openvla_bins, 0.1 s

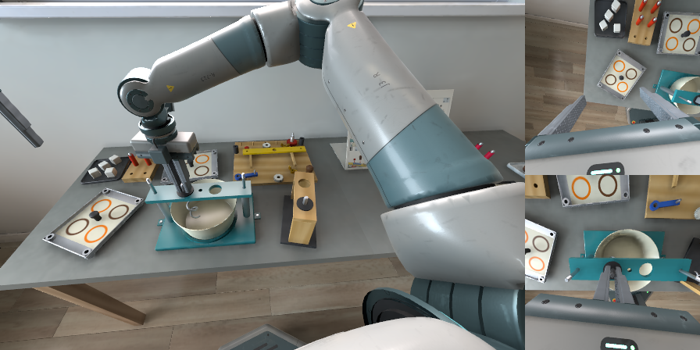R -219 34 537, 0 72 70, 100 4 -3, 11. L -592 -62 428, 0 72 70, 93 -26 27, 128. Base. Head -22 44. Camera 567, 0 -72 -70

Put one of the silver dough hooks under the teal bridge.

128 128 129 128 128 128 48 128 128 128 128 128 128 255 128 128 128 128 128
